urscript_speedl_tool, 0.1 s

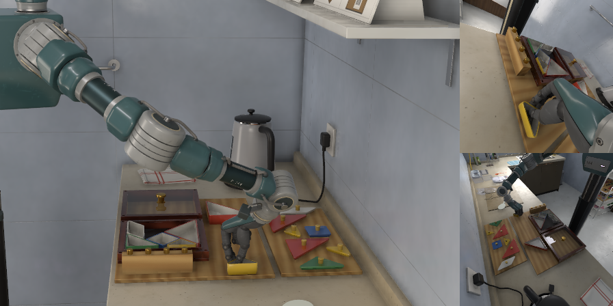R 25 708 1585, -2 100 2, -77 -3 64, 0, tips 15 38 125, 24 53 126, 6 53 126, -10 40 66, -21 39 59. Base. Camera 744, 0 27 96, 100 -2 0

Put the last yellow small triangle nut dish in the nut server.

speedl(in_tool([0.000, 0.000, -0.051, 0.00, 0.00, 0.00]), a=5)
rq_move(254)
set_thumb([0.020, 0.133, -0.111])
set_index([-0.021, -0.077, -0.042])
set_middle([0.000, -0.073, -0.042])
set_ring([0.000, 0.000, -0.010])
set_little([0.010, -0.010, -0.010])
set_base([0.000, 0.000, 0.00])
